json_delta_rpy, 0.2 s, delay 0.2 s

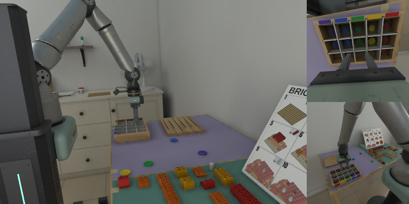R 290 -362 73, 0 0 -100, 100 -7 0, 45. Base. Camera -727 -252 369, 96 -19 -21, -21 -98 -6

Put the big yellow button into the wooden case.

{"arm": {"position": {"x": -44.9, "y": 10.8, "z": 0.2}}}
